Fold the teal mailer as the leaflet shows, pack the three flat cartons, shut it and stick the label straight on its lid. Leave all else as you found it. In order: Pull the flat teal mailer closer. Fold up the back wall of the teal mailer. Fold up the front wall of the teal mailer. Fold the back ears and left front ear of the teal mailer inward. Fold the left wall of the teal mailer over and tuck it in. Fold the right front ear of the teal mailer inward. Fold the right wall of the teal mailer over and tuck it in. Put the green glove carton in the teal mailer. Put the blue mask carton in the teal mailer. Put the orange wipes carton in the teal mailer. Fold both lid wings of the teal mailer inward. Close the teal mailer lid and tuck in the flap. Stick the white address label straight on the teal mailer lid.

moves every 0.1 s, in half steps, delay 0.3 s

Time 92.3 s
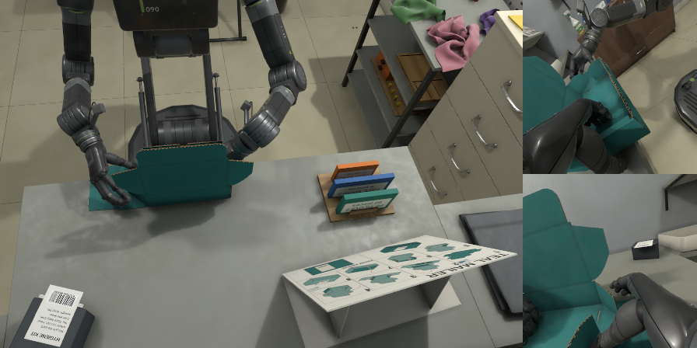C559 R440742382581556483494479402095t514492624i521602625m504602625r487603622l473599605e377747483 L493748396500600498598500518072t515497624i521410625m504410625r487409622l473408608e542725465

R560502518502482498500t502496499 Lm499496502
R552500515502486500500t502495499i503492503 L504526501i500497500
R508498503500490500500t502494499i503496501e498496489 Li500497500m499493501
R454498495t503493498i503498501 Lm499493502
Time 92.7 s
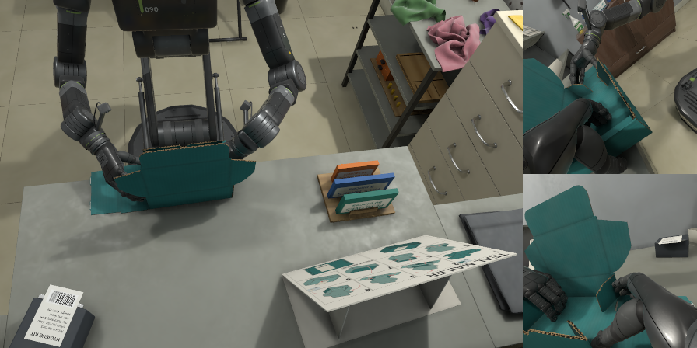C559 R450742387583556497511479403092t514495625i519603625m504602625r487603622l473599605e375746478 L493748395501600498598500518070t515497624i520411625m504413625r487409622l473408608e542725465

R413496488t503491498 Li501498500
R399496485t502490498i501502500 Lm499494502
R419498489502500500500t501491497i499502499 Lm499493502
R457498491t499497499
